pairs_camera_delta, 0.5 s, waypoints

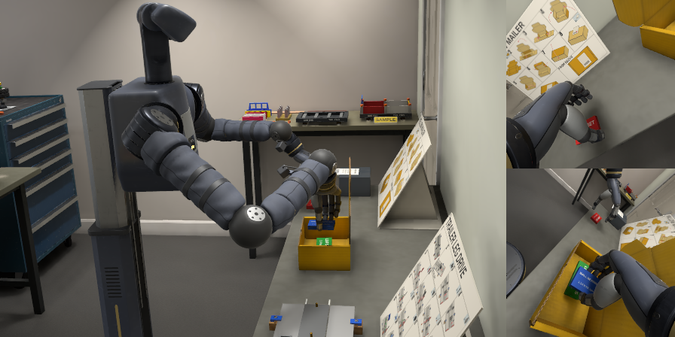R 185 146 1743, 5 96 27, 17 -28 95, 42, tips 16 16 124, 21 73 126, 4 73 125, -13 72 121, -27 69 109. L 199 72 2085, 5 96 27, -97 -2 24, 71, tips 15 -4 125, 21 -90 125, 4 -90 126, -13 -90 122, -27 -90 109. Base. Camera 736, -6 -96 -28

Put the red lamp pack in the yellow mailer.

R: position x=+10 y=-7 z=+30 rotation rx=+0.3 ry=-1.9 rz=-0.7 grip=-14 thumb thumb_x=+0 thumb_y=+14 thumb_z=-2 index index_x=+0 index_y=-8 index_z=-1 middle middle_x=+0 middle_y=-4 middle_z=-1 ring ring_x=+0 ring_y=-2 ring_z=+0 little little_x=+0 little_y=+0 little_z=+0 | L: position x=+14 y=-4 z=+74 rotation rx=+0.4 ry=+3.1 rz=+0.7 grip=+1 index index_x=+0 index_y=+0 index_z=+0 middle middle_x=+0 middle_y=+0 middle_z=+0 ring ring_x=+0 ring_y=+0 ring_z=+0 little little_x=-1 little_y=+0 little_z=+0 | base forward=+0 left=+0 turn_left=+0.0
